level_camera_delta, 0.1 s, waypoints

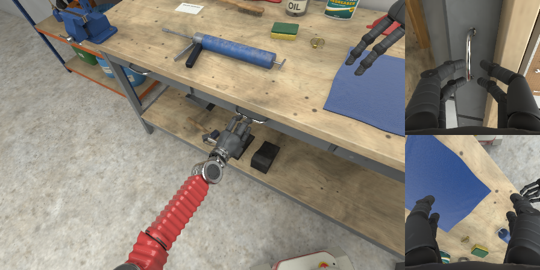R 376 358 418, 0 100 0, -98 0 -19, 126, tips 18 -74 147, 18 74 147, -18 74 147, -18 -74 147. L 73 622 455, 55 16 82, 9 -99 13, 22, tips 18 20 146, 18 -19 146, -18 -19 146, -18 17 146. Camera 690, -10 83 56, 99 12 0

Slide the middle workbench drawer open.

R500500500 L524514536505499497503t500501501i500498501m500498501r500504501
